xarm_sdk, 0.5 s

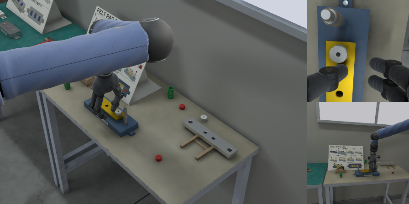R 744 -291 72, 0 -1 -100, -92 40 0, 31, tips 0 -27 176, 15 27 178, -15 27 178. Base. Camera -421 -1037 1221, 71 33 -63, 42 -91 0
arm.set_servo_cartesian([744.3, -290.9, 71.5, -179.8, -0.5, -113.8])
arm.set_gripper_position(175)
arm.move_thumb(0.0, -26.5, 175.6)
arm.move_index(15.2, 27.2, 178.0)
arm.move_middle(-15.2, 27.5, 177.9)
base.move(0.0, 0.0, 0.0)

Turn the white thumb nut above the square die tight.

arm.set_servo_cartesian([734.7, -333.5, 71.9, -179.8, -0.2, -113.8])
arm.set_gripper_position(133)
arm.move_thumb(0.0, -28.3, 176.1)
arm.move_index(15.2, 27.3, 178.0)
arm.move_middle(-15.2, 27.6, 177.8)
base.move(0.0, -0.1, 0.0)
